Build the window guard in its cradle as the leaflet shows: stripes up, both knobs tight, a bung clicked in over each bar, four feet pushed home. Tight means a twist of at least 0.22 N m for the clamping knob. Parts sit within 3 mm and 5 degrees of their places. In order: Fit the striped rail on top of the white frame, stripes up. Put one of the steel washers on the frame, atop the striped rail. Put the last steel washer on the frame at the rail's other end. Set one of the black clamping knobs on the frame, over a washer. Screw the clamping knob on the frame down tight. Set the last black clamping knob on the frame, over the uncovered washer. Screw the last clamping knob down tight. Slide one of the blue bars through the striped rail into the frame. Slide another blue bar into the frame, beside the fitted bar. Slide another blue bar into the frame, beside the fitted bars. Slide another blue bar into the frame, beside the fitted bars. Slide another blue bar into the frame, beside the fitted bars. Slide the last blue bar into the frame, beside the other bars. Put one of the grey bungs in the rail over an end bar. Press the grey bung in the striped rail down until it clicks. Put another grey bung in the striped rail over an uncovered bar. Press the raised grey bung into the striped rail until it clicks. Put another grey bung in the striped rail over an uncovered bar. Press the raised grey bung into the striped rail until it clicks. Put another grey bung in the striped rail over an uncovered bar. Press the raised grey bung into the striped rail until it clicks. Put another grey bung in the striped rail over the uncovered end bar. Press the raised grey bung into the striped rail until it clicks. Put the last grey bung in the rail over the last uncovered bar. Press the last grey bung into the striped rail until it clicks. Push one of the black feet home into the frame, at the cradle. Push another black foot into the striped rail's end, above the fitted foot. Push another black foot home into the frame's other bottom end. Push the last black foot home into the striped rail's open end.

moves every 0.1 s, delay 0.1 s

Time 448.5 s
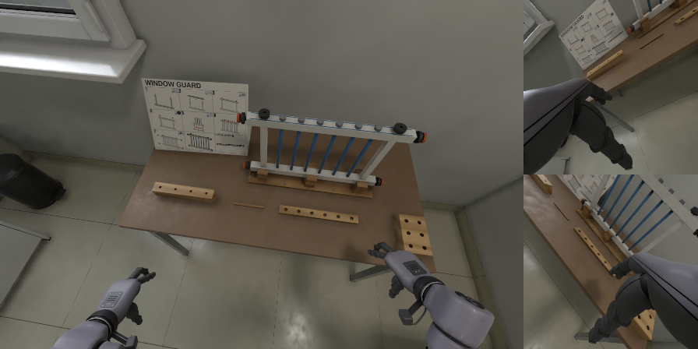C560 R588671272502600501482500598096t515488623i526605625m505606625r489540566l473538559e637596185 L419679258501600500500500400096t515512623i526396625m505394625r489460566l473462559e416630152 E494560

hold
hold
hold
hold
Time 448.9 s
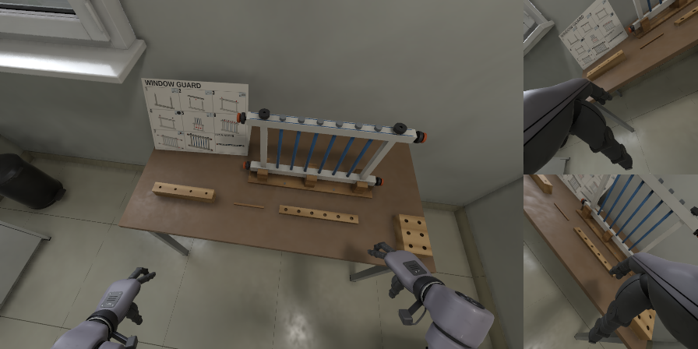C560 R588671272502600501482500598096t515488623i526605625m505606625r489540566l473538559e637596185 L419679258501600500500500400096t515512623i526396625m505394625r489460566l473462559e416630152 E494560

done
